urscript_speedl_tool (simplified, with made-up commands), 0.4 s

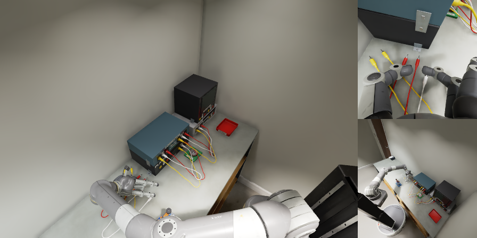R -240 956 540, 39 70 60, 87 -6 -49, 20, tips 0 -22 158, 30 125 157, 0 21 160, -30 125 157. Base. Camera 1017, 0 67 75, 100 1 0

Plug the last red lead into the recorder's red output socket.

speedl(in_tool([-0.003, -0.003, 0.001, 0.00, -0.01, 0.01]), a=5)
rq_move(221)
set_thumb([0.000, 0.000, 0.000])
set_index([0.000, 0.000, 0.000])
set_middle([0.000, 0.000, 0.000])
set_ring([0.000, 0.000, 0.000])
set_base([0.000, 0.000, 0.000])
